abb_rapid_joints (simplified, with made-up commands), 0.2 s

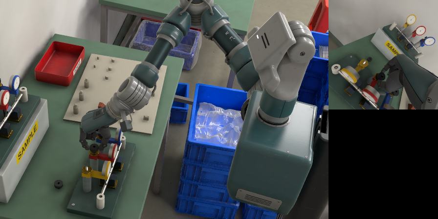R joints 112 37 -126 121 -128 49 -97, 504 -35 131, 0 0 -100, 94 34 0, 12, tips 15 27 125, 15 65 126, 7 43 74, -10 40 66, -22 39 60. Torso joints 716. Base. Camera 115 884 1183, 16 -73 -67, -95 -29 10
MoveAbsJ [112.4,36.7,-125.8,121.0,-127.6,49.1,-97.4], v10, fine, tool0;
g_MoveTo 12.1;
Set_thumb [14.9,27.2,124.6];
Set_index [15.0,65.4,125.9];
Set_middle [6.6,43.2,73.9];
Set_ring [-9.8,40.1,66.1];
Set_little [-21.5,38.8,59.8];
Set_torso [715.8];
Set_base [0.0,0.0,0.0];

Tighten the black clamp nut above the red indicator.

MoveAbsJ [112.1,36.4,-125.4,121.2,-127.9,50.7,-95.3], v10, fine, tool0;
g_MoveTo 0.0;
Set_thumb [15.4,33.2,123.1];
Set_index [15.5,59.4,124.5];
Set_middle [6.6,43.2,73.0];
Set_ring [-9.9,40.1,65.8];
Set_little [-21.4,39.3,58.9];
Set_base [-0.1,-0.1,0.0];
